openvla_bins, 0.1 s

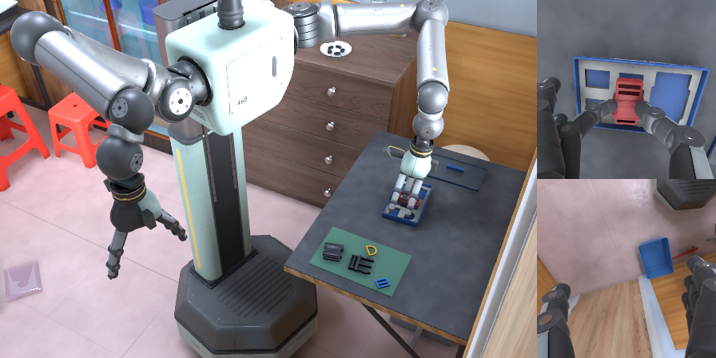R -240 136 1118, 4 74 67, 71 -49 51, 126, tips 0 -75 145, 23 74 147, 0 74 147, -23 74 147. L 393 39 1617, -6 76 64, 44 -56 70, 19, tips 0 18 146, 23 -79 145, 0 -18 147, -23 -78 145. Base. Camera 1972, -4 -75 -66

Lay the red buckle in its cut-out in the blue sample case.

128 128 128 128 128 128 255 128 128 128 128 128 128 128 128 128 128 128 128 128 128 128 128 128 128 9 128 128 128 128 128 128 128 128 128 128 128 128 128 128 128
